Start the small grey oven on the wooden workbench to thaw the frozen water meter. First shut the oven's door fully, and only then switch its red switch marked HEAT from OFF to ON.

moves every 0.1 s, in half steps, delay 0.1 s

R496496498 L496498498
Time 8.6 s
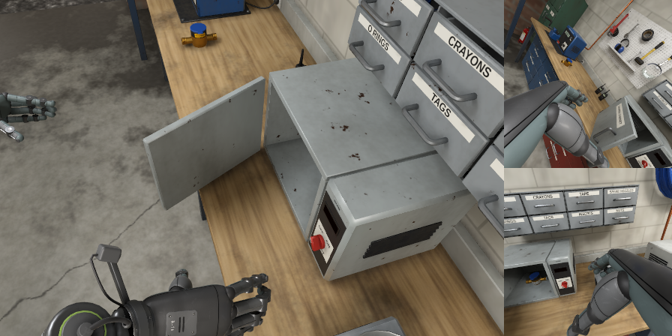C551 R493648312520575563598486485114t518487647i525624648m505625649r485625645l467623622e487630204 L370665418595524481484487402114t518513647i525376648m505376649r485375645l467377622e272708355

R513496515500496500500t500503501i500496501m500496500r500496500l500497501
R539496544503492499500t500507501i500493501m500493500r500493500l500495503
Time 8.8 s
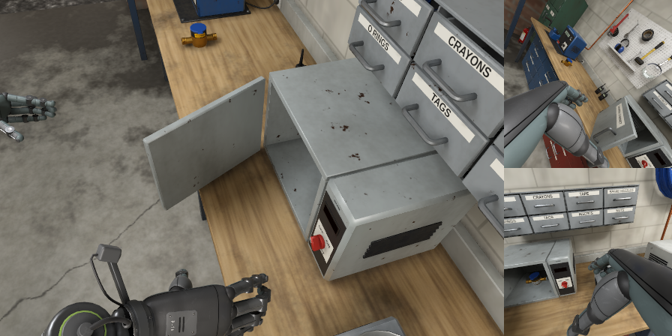C551 R493648312520575563598487485114t518487647i525624648m505625649r485625645l467623622e487630204 L370665418595524481484487402114t518513647i525376648m505376649r485375645l467377622e272708355

R558494577504486495500t500510501i500491500m500490500r500490500l500493504
R562490601509480491500t500511500i500490500m500489500r500490500l500494503
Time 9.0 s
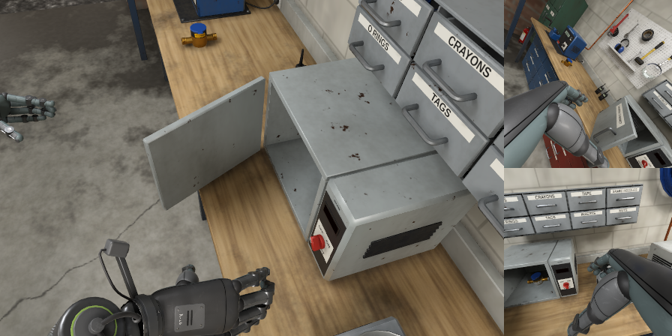C551 R497648315518575564598486488108t518493648i525618650m505619649r485620645l467619624e487631205 L370665418595524481484487402114t518513647i525376648m505376649r485375645l467377622e272708355

R552484618511476485500t500510500i500490500m500489500r500489500l501494503
R538478629514472478500t500510500i500490500m500489500r500489500l500495502
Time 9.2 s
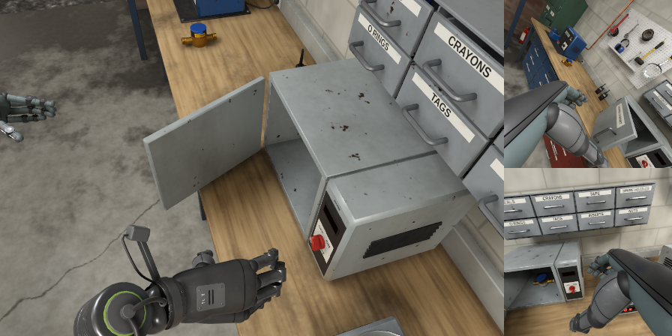C551 R502647324516574566599485494095t518500648i525611649m505612649r485613645l467613627e487639210 L370665418595524481484487402114t518513647i525376648m505376649r485375645l467377622e272708355

R522474640514472473500t500511500i500490500m500490500r500489500l500494502
R510472647513472466500t500511500i500490500m500489500r500490500l500492502
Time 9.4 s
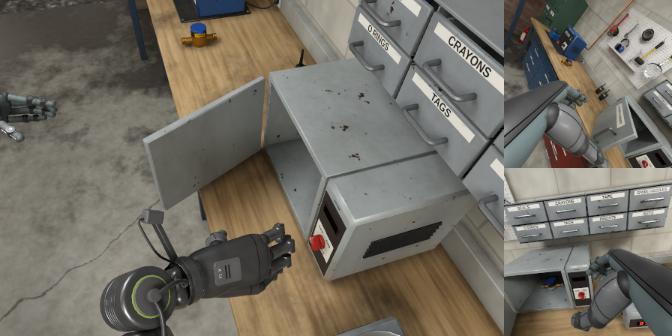C551 R506646335514570570598479501082t518506648i525605649m505605649r485605645l467611628e487649219 L371665418595524481484487402114t518513647i525376648m505376649r485375645l467377622e272708355

R500472651512476464500t500510500i500489500m500489500r500490500l500490501
R489474655508480462500t500509500i500489500m500489500r500489500l500490500
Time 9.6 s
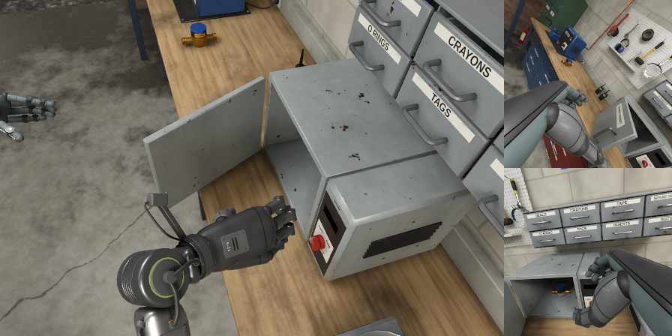C551 R507644347514567573595471508068t518513648i525598649m505598649r485599645l467605630e485659230 L370665418595524481484487402114t518513647i525376648m505376649r485375645l467377622e272708355

R479474657507482461500t500509500i500495500m500495500r500495500l500490500
R471476660504486458500t500502500i500496500m500496500r500495500l500496500
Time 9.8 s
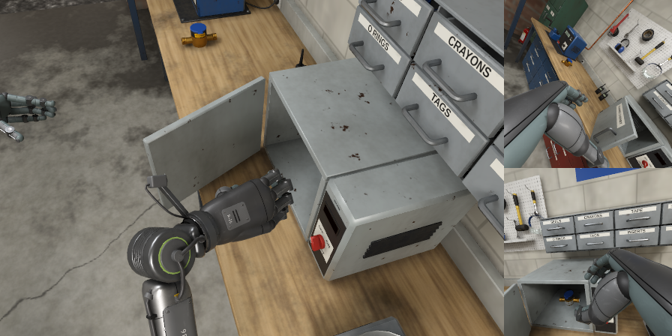C551 R507642356516565575592463512058t518517648i525593649m505593649r485594645l467599630e480669244 L370665418595524481484487402114t518513647i525376648m505376649r485375645l467377622e272708355

R461478663500488456500t500502500m500498500r500498500l500496500
R453480667495494454500t500501500i500497500
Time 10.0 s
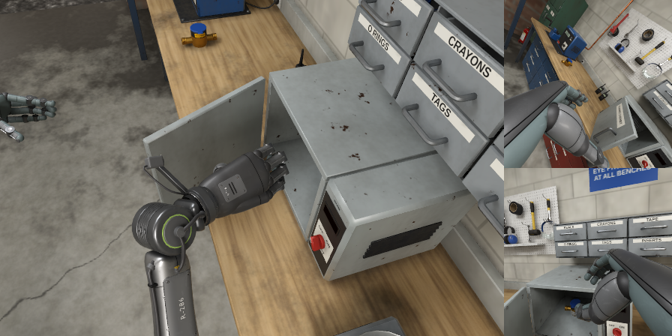C551 R505640373520561576586451517052t518521648i525590649m505590649r485591645l467594630e474676259 L370665418595524481484487402114t518513647i525376648m505376649r485375645l467377622e272708355

R443482670489496451500t500499500i500499500l500499500
R434486670483500451500t500501500l500499500
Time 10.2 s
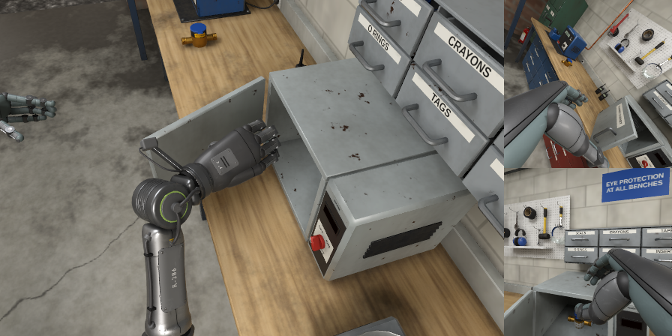C551 R503639383525560576580443519050t518521648i525589649m505589649r485590645l467593630e466681274 L370665418595524481484487402114t518513647i525376648m505376649r485375645l467377622e272708355

R426492668478502451500t500502500
R420500668473504453500
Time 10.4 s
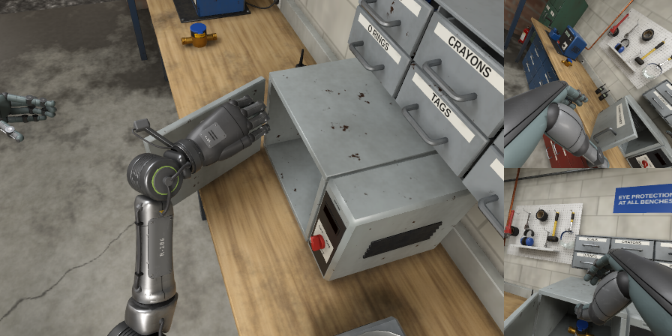C551 R498638400534560573570432523050t518521648i525588649m505589649r485590645l467592630e456683289 L370665419595524481484487402114t518513647i525376648m505376649r485375645l467377622e272708355

R412510664469506453500
R408524660463506455500
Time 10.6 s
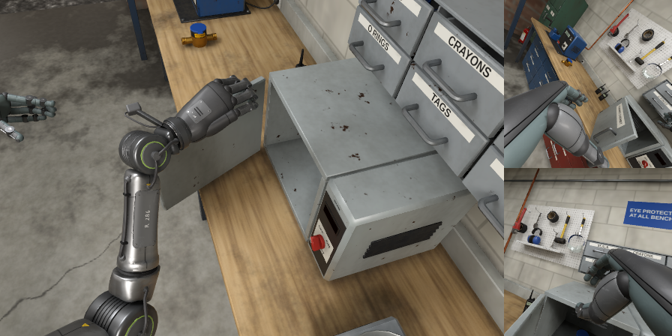C551 R492638414543560567561425528048t518523648i525588649m505589649r485590645l467592630e445682302 L370665419595524481484487402114t518513647i525376648m505376649r485375645l467377622e272708355

R405538652458506457500
R403558641452506461500
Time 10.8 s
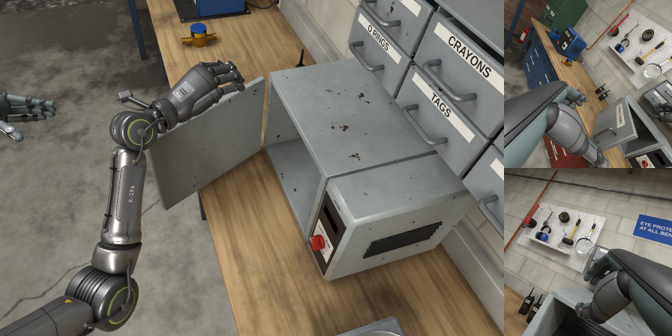C551 R485640427552561560552422535048t518523648i525588649m505589649r485590645l467592630e434680313 L370665419595524481484487402114t518513647i525376648m505376649r485375645l467377622e272708355

R407576623448508465500
R418600599443508470500
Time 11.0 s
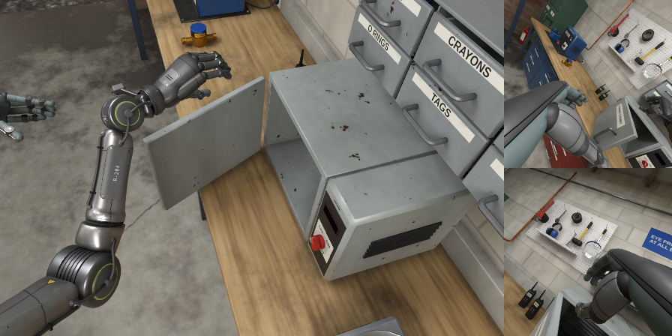C551 R478645438560562550544422545048t518523648i525588649m505589649r485590645l467592630e425675322 L370665419595524481484487402114t518513647i525376648m505376649r485375645l467377622e272708355

R429616575442510474500
R441624548441510480500
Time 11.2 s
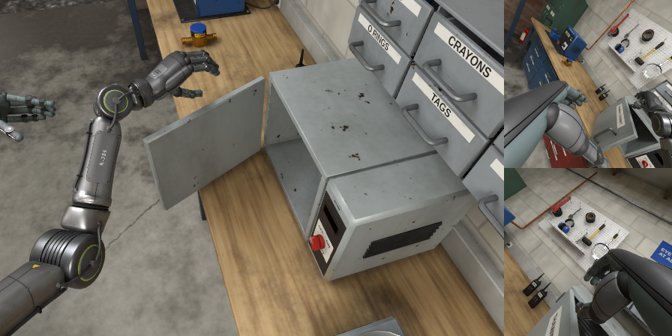C551 R472653446566564538539427556048t518523648i525588649m505589649r485590645l467592630e417671329 L370665419595524481484487402114t518513647i525376648m505376649r485375645l467377622e272708355

R451626526442512483500
R462622502440514486500
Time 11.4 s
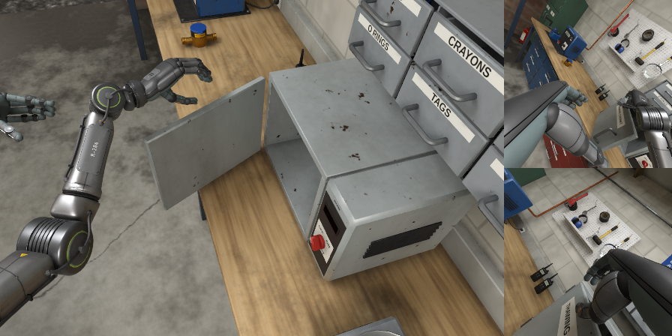C551 R467664450571566525537435566048t518523648i525588649m505589649r485590645l467592630e411666333 L370665419595524481484487402114t518513647i525376648m505376649r485375645l467377622e272708355

R472614481442518487500
R487588461446522489500
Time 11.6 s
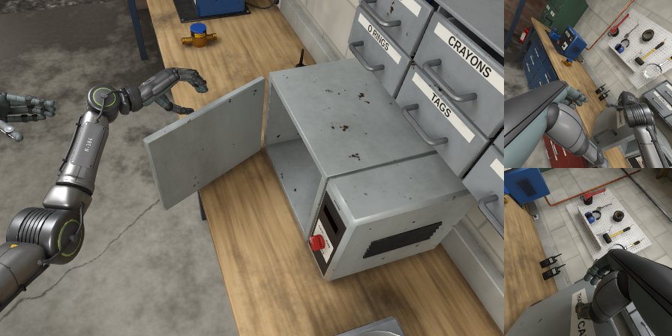C551 R464674450575565511537445575048t518523648i525588649m505589649r485590645l467592630e407662336 L370665419595524481484487402114t518513647i525376648m505376649r485375645l467377622e272708355

R505554445451526487500
R528522438458526485500
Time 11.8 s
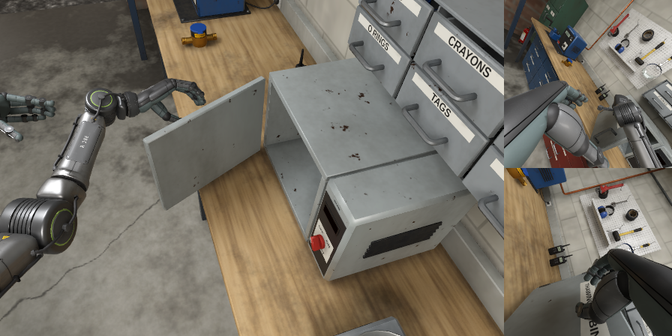C551 R463682446577563496540455580048t518523648i525588649m505589649r485590645l467592630e404658339 L370665419595524481484487402114t518513647i525376648m505376649r485375645l467377622e272708355

R550504433465524484500
R571498431478522486500
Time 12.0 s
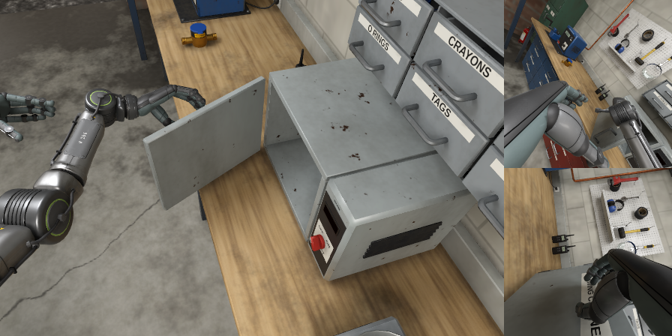C551 R466684441580558483544463582048t518523648i525588649m505589649r485590645l467592630e403653341 L370665419595524481484487402114t518513647i525376648m505376649r485375645l467377622e272708355

R587498430490522489500t499499500
R597500432503522493500
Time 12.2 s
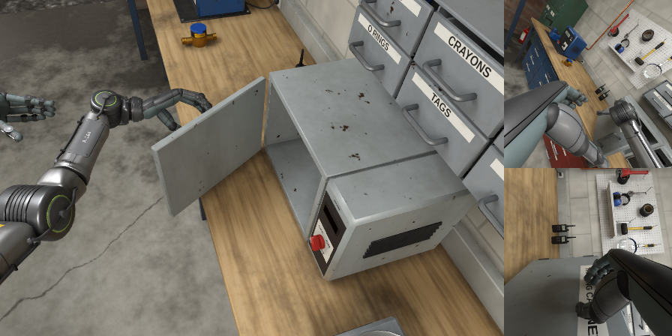C551 R471684436581553475548466581048t518523648i525588649m505589649r485590645l467592630e404651342 L370665419595524481484487402114t518513647i525376648m505376649r485375645l467377622e272708355

R603500437516520494500
R604500446525516494500
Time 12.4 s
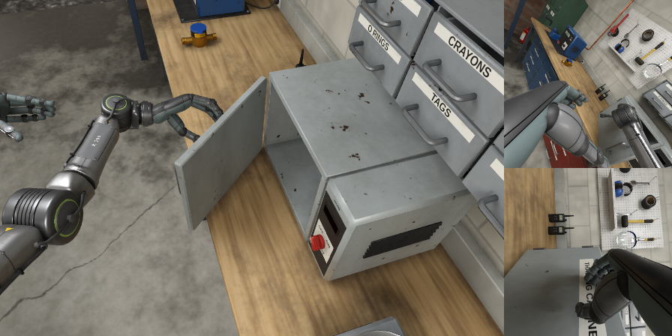C551 R480684431580552470552465578048t518523648i525588649m505589649r485589645l467592630e408652341 L370665419595524481484487402114t518513647i525376648m505376649r485375645l467377622e272708355

R606500456534512493500
R603500466538508493500
